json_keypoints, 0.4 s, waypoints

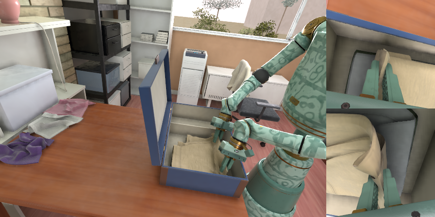R 414 -8 98, 19 47 -86, -96 -8 -26, 10. L 414 187 100, 26 37 -89, 97 -7 25, 8. Base. Camera 689 725 709, 4 -85 -52, -99 -10 9
{"right": {"points": [390.9, -63.8, 201.4, 428.6, -6.3, 101.9, 399.9, -8.7, 94.1]}, "left": {"points": [383.1, 143.2, 206.7, 427.4, 186.3, 103.0, 400.7, 188.3, 96.1]}, "base": [0.0, 0.0, 0.000]}

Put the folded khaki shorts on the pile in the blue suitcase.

{"right": {"points": [387.2, -63.8, 196.6, 422.7, -6.7, 96.4, 396.7, -8.9, 89.5]}, "left": {"points": [379.2, 143.1, 202.5, 421.5, 186.4, 98.2, 397.6, 188.2, 92.2]}, "base": [0.1, 0.3, -0.001]}
